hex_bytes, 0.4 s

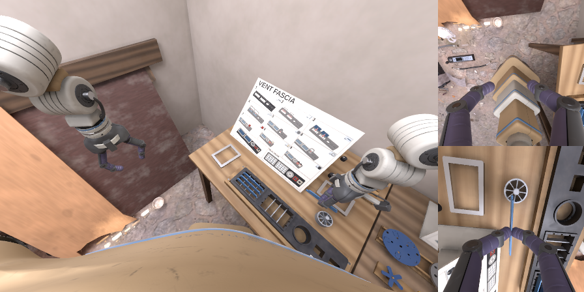R 351 504 141, 1 100 1, -71 1 -70, 0, tips 0 -7 145, 0 7 146. L -275 397 226, 0 100 0, 79 0 61, 50, tips 0 34 146, 0 -33 147. Base. Camera 607, 0 81 58, 100 0 0

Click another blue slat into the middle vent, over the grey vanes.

519BEB8658057FA83FFFF8008008008008008008087F88048008008009A4800800800800800800800800800
